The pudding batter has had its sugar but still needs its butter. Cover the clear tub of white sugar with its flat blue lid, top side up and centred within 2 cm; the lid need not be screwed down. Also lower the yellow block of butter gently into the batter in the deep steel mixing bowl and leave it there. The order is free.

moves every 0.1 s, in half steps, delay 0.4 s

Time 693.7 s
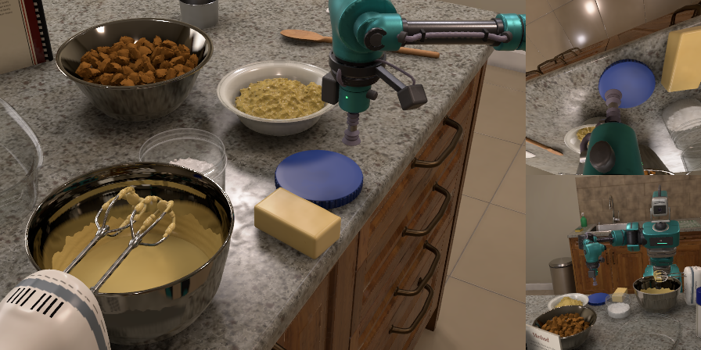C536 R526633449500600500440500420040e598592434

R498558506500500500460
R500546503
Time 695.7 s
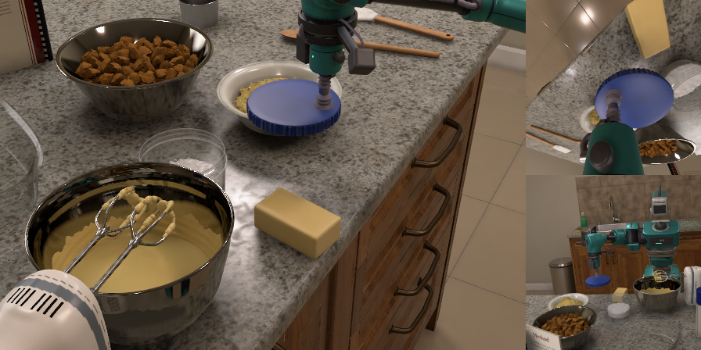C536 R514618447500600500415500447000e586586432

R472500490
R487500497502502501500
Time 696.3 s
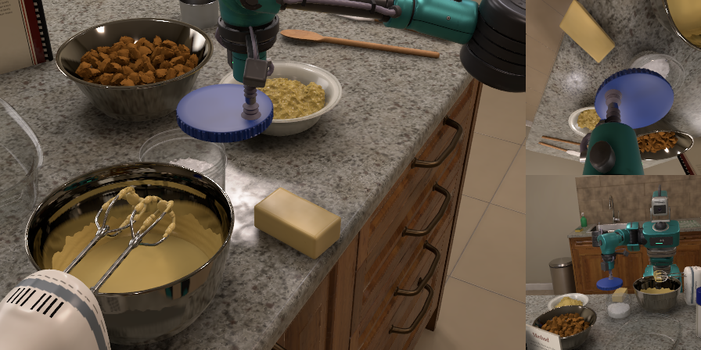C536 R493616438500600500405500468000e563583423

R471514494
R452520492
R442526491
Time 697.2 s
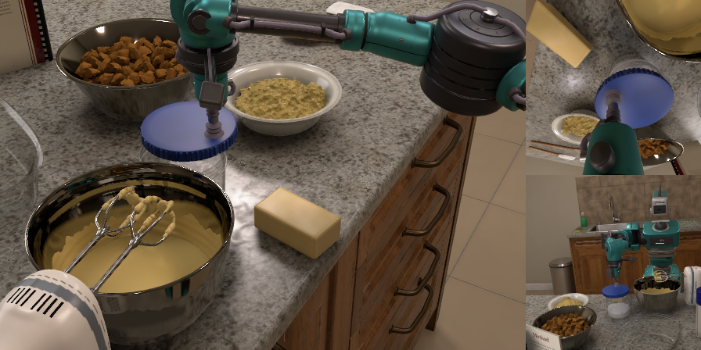C536 R481623436500600500405500468000e550586414

R502510501
hold
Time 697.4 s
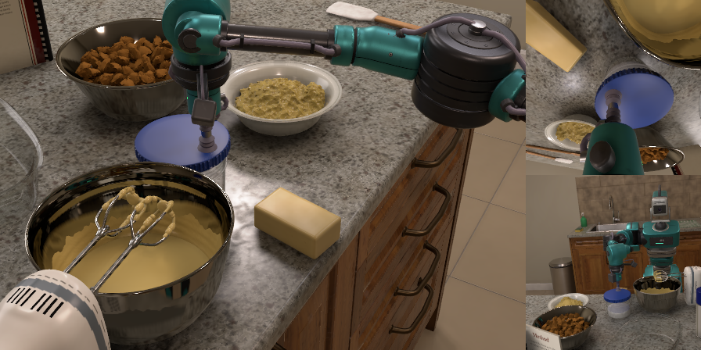C536 R480626436500600500405500468000e548588413

hold
hold
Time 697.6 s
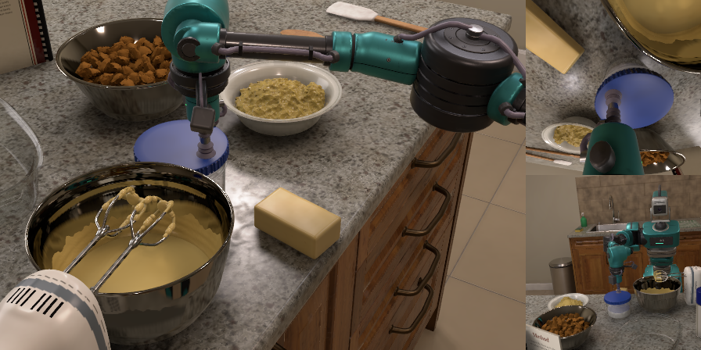C536 R479629436500600500405500468000e548589413

hold
hold
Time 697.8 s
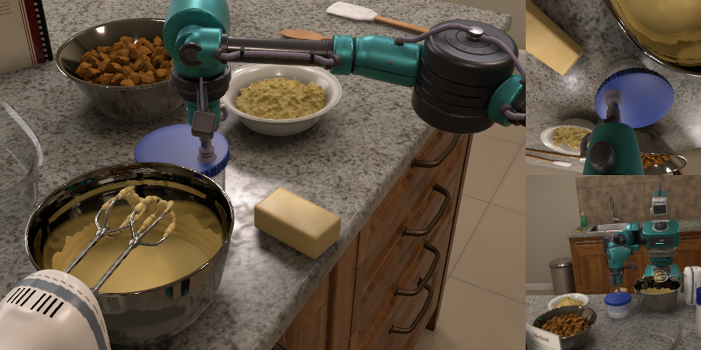C536 R479630436500600500405500468040e548590413

R503482500
R509464495500498500500
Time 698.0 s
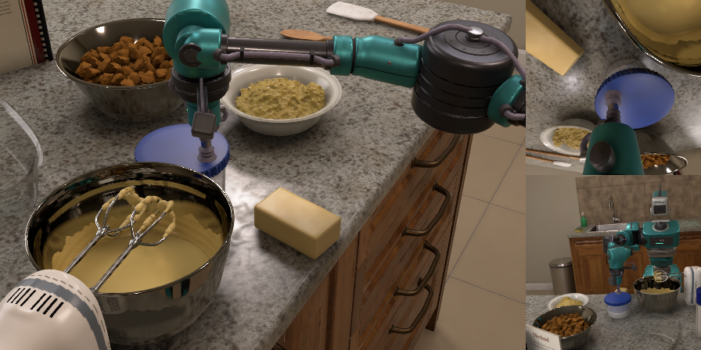C536 R479630436500600500405500468040e548590413

R534466484500496500500
R561476473500494500500e579476558
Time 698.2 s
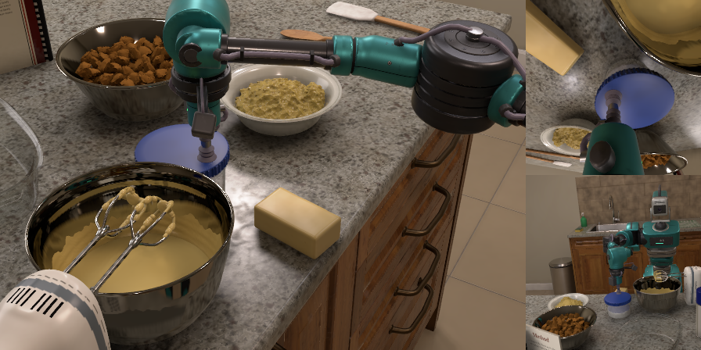C536 R479630436500600500405500468040e548590413

R582486464498492499500
R593494457498490499500
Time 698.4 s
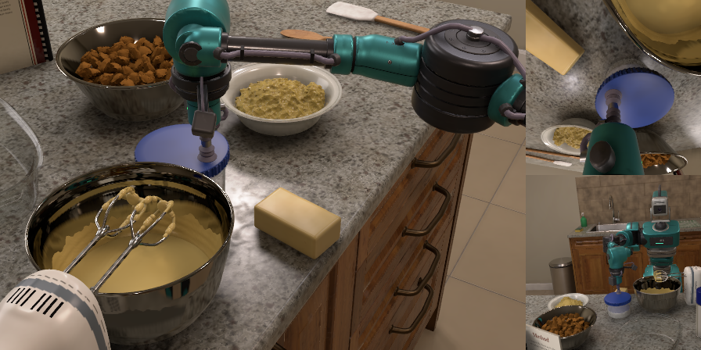C536 R479629436500600500405500468040e549589413

R593502457498490499500
R590510460497492500500
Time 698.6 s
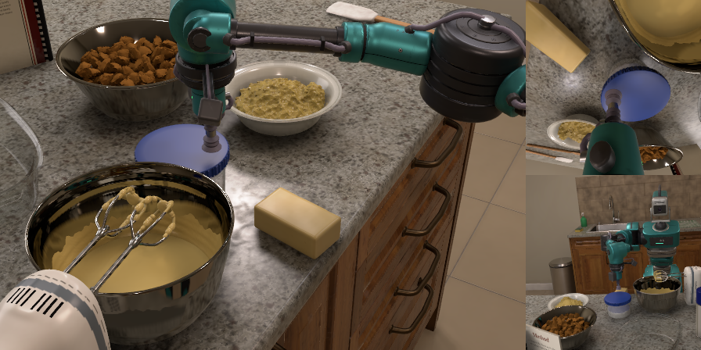C536 R483625434500600501406500467040e553587417

R570516469497494500500
R541524482498496499500
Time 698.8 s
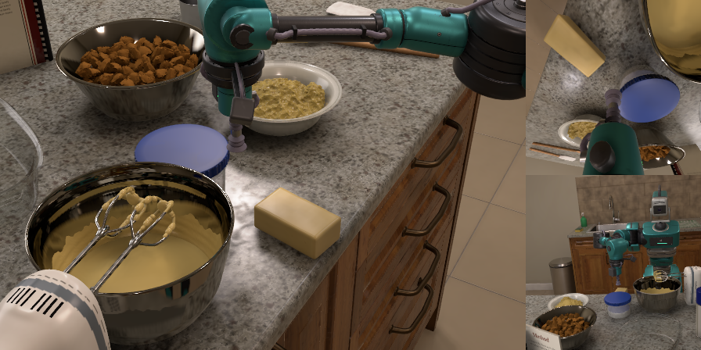C536 R491623430500600501407500464040e564585424

R518524491
R505514497
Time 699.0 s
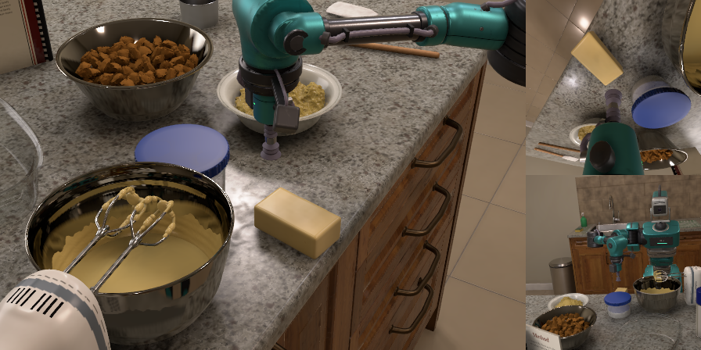C536 R502623426500600501408500460040e574585429

R500506500
hold
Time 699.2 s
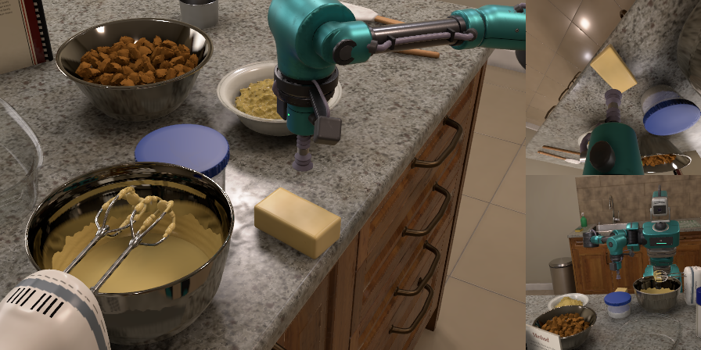C536 R510625422499600500409499458040e582587431

hold
hold
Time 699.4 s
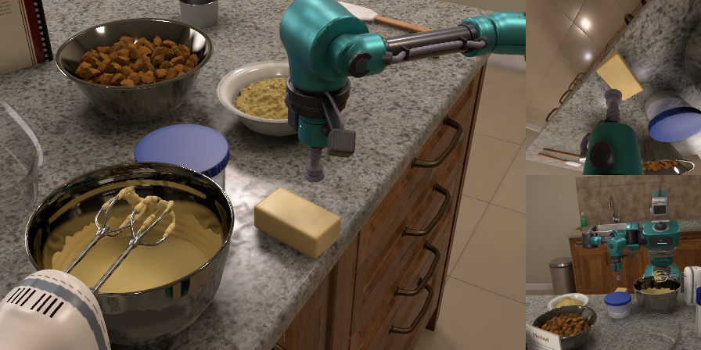C536 R512627421500600500410500457040e584588432

R501516498
R500532500
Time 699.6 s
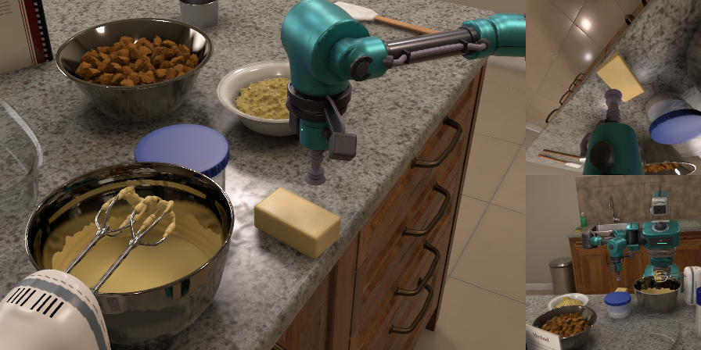C536 R512628421500600500410500457040e584588432

R500548500e503514503
R500556500500498500460e499514502
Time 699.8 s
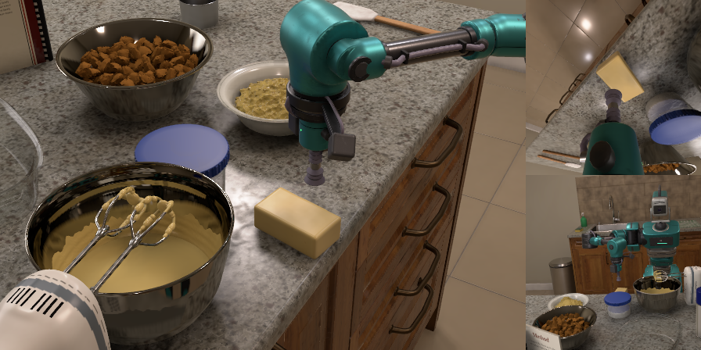C536 R512628421500600500410500457040e584588432

R500544500
R500530500
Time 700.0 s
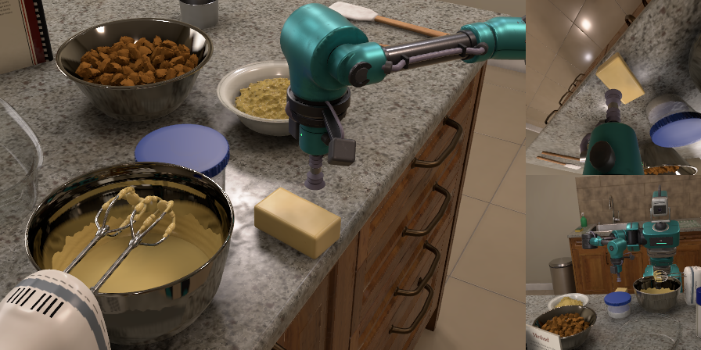C536 R512630421500600500410500457040e584589432

R500518500
R500508500
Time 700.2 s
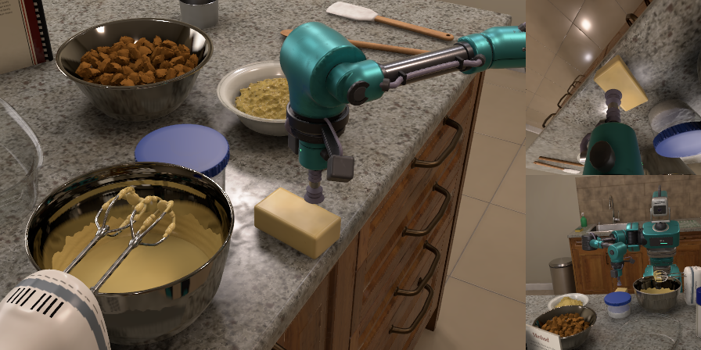C536 R512637421500600500410500457040e584591432

hold
hold
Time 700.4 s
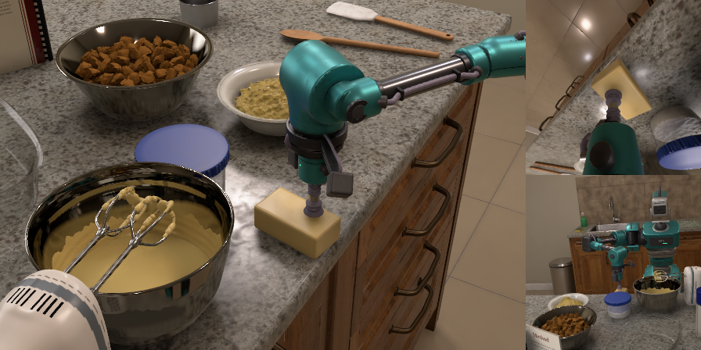C536 R512641421500600500410500457000e584592432

R500486500
R500462500
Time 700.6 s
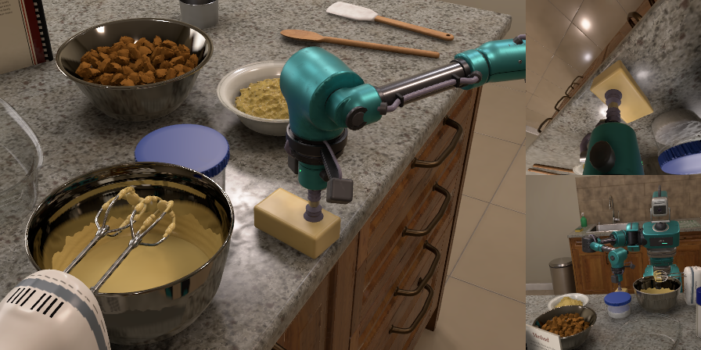C536 R512642421500600500410500457000e584593433

R500432500499494502500
R498412499495488503500
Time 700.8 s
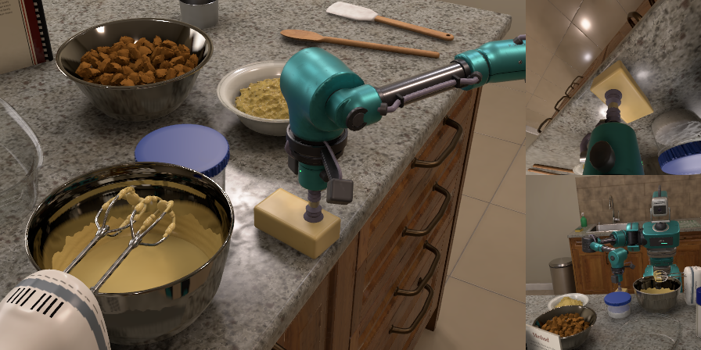C536 R512642421500600500410500457000e584593433

R493402499495486503500
R485400496495484503500e485458490
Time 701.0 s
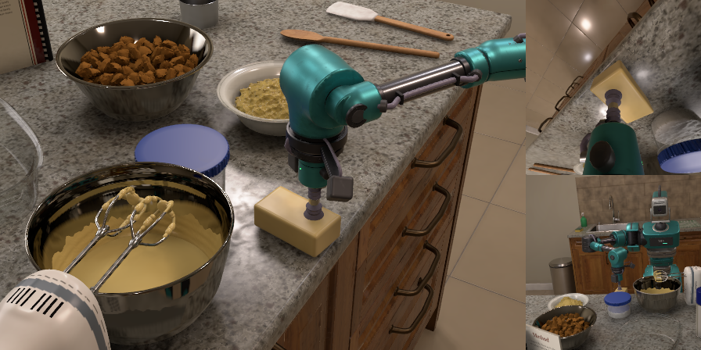C536 R512640421500600500410500457000e584593433

R471404491495484503500e469456484
R456412487495484506500e454458477
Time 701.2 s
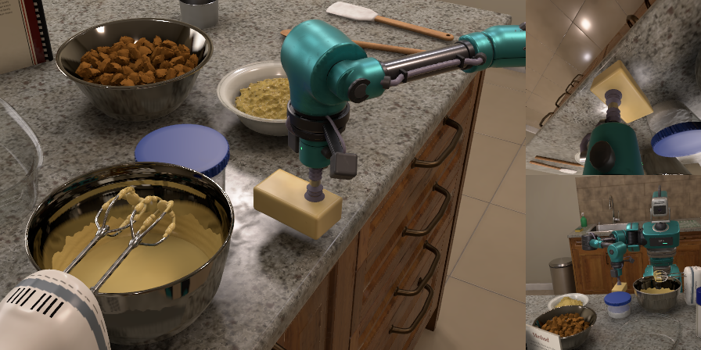C536 R512632421499600499411499454000e585590432

R440428481495484506500
R428440477496484505500
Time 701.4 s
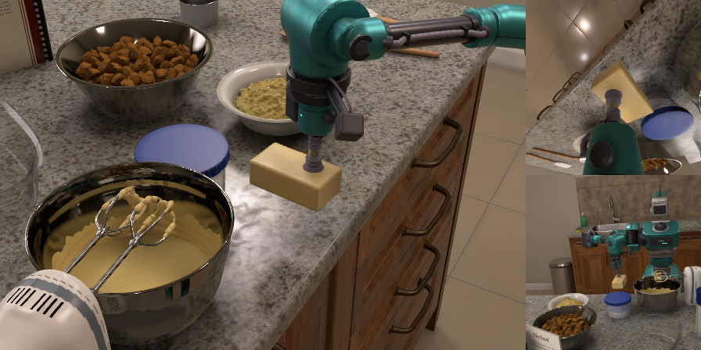C536 R511621421498600496414496449000e584587432

R415454474495484506500
R409474472495484506500
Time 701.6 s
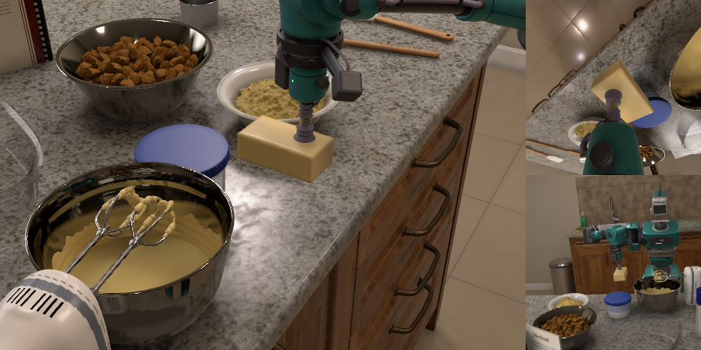C536 R507610420497600494418494443000e581582430

R412486474495486506500
R420496478498488506500
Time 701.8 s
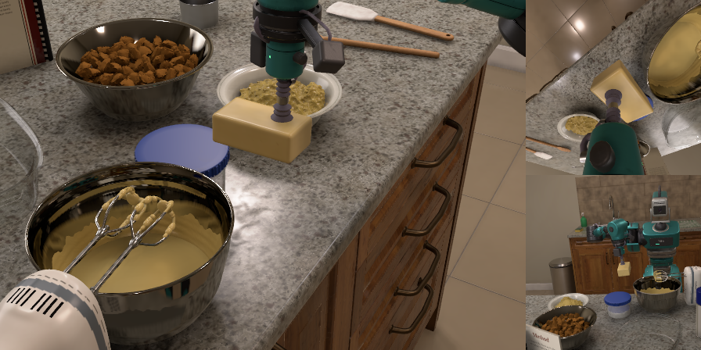C536 R502605418496600492421492440000e574578427

R439500483499492504500
R461500488500494503500
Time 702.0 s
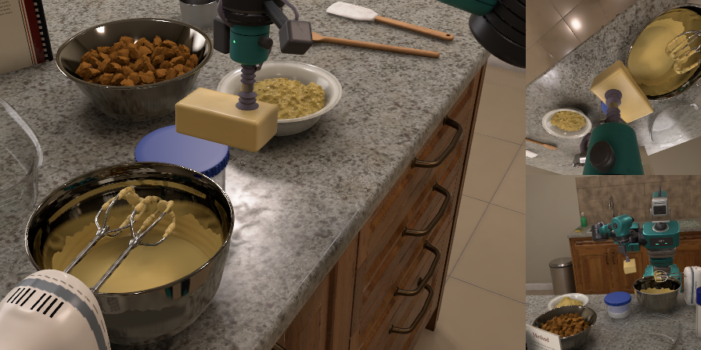C536 R490598414494599489426488434000e565575422

R478500495
R490500500
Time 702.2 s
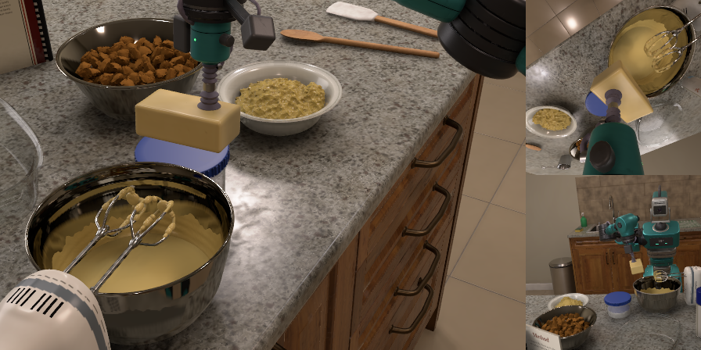C536 R481597412493599486430485430000e555575415

R497500500
R500500500
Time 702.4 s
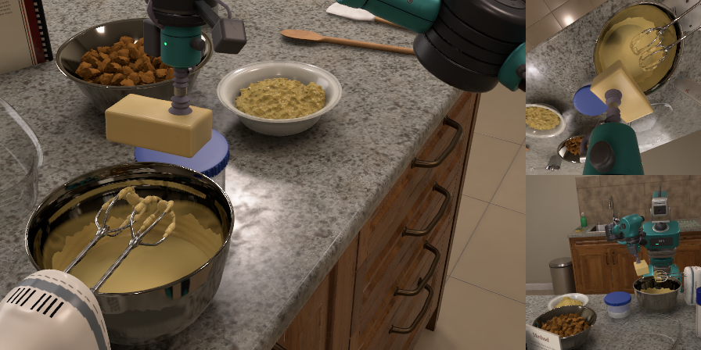C536 R475597410493599486432484428000e548574408

hold
R500500500499500502500
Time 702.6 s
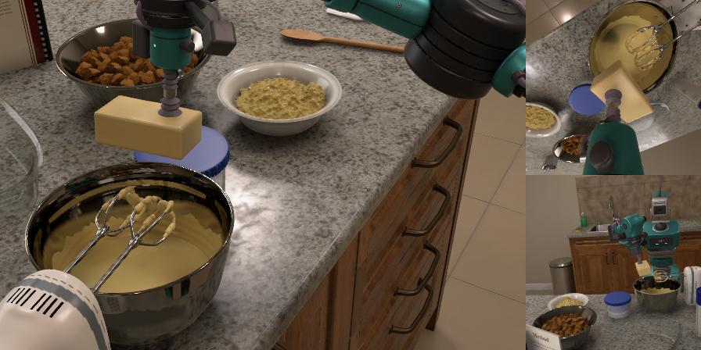C536 R473597409492599486433484427000e545574405

hold
hold
R500518497
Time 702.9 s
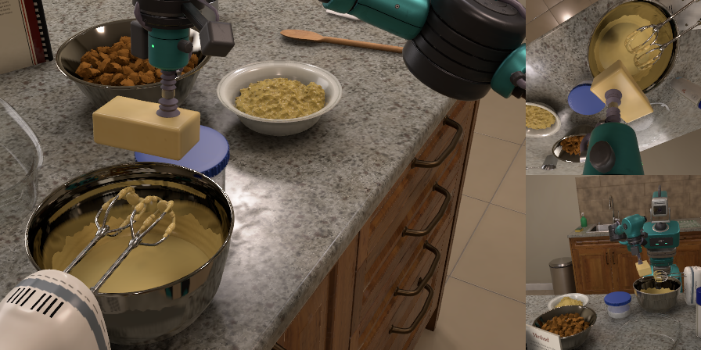C536 R473597409492599486433484428000e545574404

R498538496
R497556495e509520520
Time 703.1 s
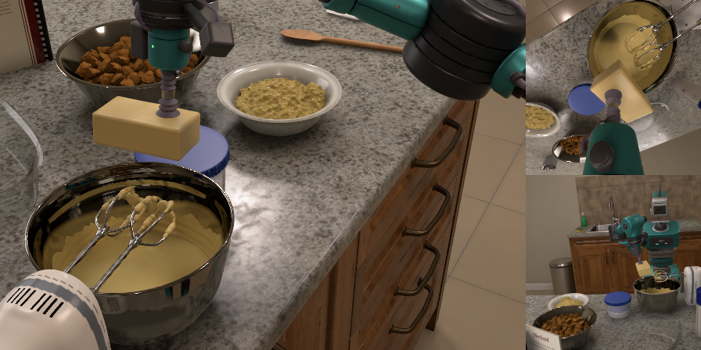C536 R473597409492599486433484428000e545575404

R495564493500498500500
R496570492
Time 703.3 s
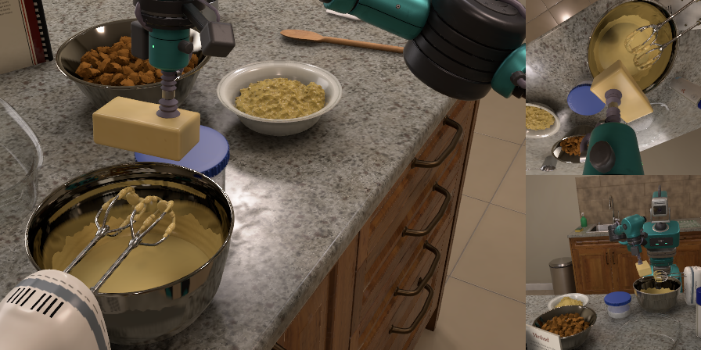C536 R473597409492599485433484428000e545575405

R496570492
R496566492
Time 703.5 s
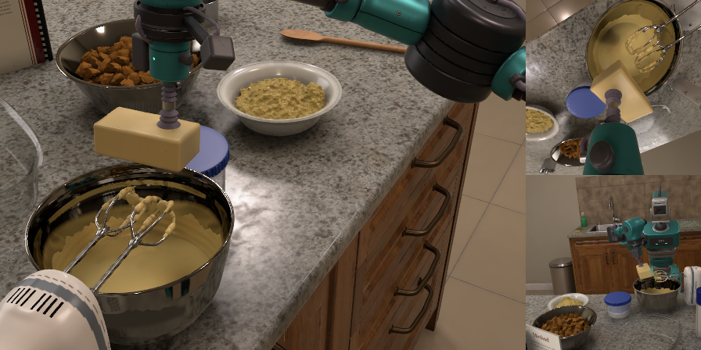C536 R472602409492599486433484428000e546577407

R496562489500498503500
R496556486
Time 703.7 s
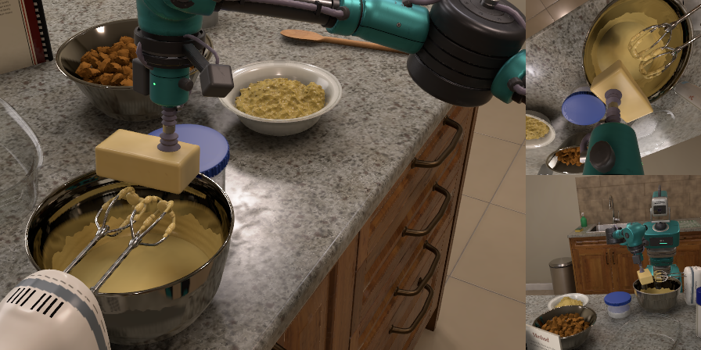C536 R472609408492599486433484427000e546580409

R496550486
R494540485
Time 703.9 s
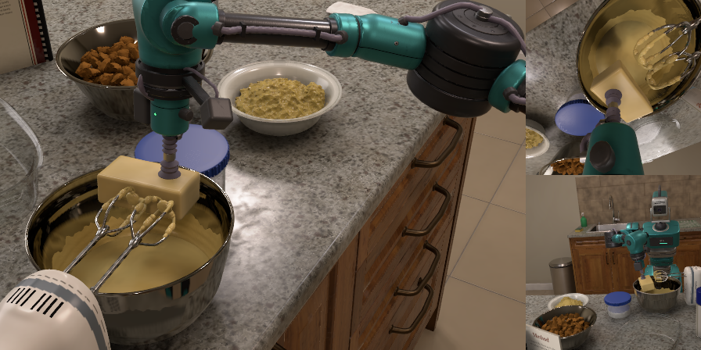C536 R472615407492599486433484427000e547584411

R495532488500500500500
R498526490e497506497
